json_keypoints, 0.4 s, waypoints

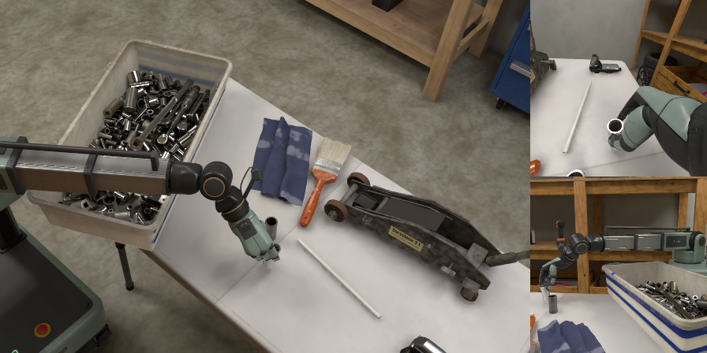R 740 453 820, 19 40 -90, 89 -46 -2, 14, tips 15 26 124, 15 66 126, 7 45 64, -10 43 56. Camera 1198 -208 2061, -38 51 -77, 76 65 5
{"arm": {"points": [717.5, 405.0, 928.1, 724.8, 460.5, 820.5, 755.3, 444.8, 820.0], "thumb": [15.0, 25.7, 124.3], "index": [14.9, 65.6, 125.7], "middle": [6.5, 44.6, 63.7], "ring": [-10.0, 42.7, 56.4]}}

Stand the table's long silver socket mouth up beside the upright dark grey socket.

{"arm": {"points": [654.9, 382.9, 914.9, 673.9, 448.1, 815.4, 692.3, 440.0, 815.7], "thumb": [16.9, 45.1, 118.8], "index": [17.8, 46.2, 119.2], "middle": [6.5, 44.5, 63.2], "ring": [-10.0, 43.2, 56.4]}}
